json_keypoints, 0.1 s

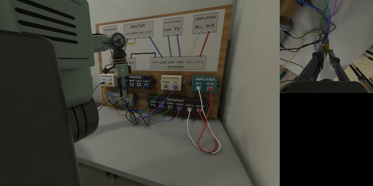R 622 70 968, 6 -8 -100, -77 -64 1, 14. Base. Camera 80 -220 1130, 90 35 -25, 35 -94 -2
{"arm": {"points": [615.4, 79.4, 1087.8, 635.0, 81.0, 968.2, 609.2, 59.6, 968.4]}, "base": [0.0, 0.0, 0.000]}

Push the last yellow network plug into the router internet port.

{"arm": {"points": [642.8, 99.3, 1110.8, 658.3, 103.8, 991.2, 646.5, 82.7, 991.4]}}
